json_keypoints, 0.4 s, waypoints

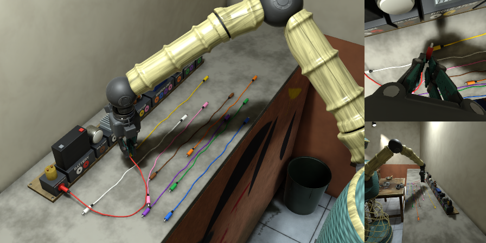R 797 -141 1099, 3 -3 -100, -64 -77 0, 10. Base. Camera 289 648 2053, 28 -68 -67, -92 -38 0
{"arm": {"points": [794.0, -137.2, 1219.1, 807.1, -129.1, 1099.1, 787.9, -152.5, 1099.3]}, "base": [0.0, 0.0, 0.000]}

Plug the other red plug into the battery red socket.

{"arm": {"points": [820.2, -50.4, 1200.7, 828.4, -41.7, 1080.9, 824.5, -61.3, 1080.9]}, "base": [0.1, 0.0, 0.000]}
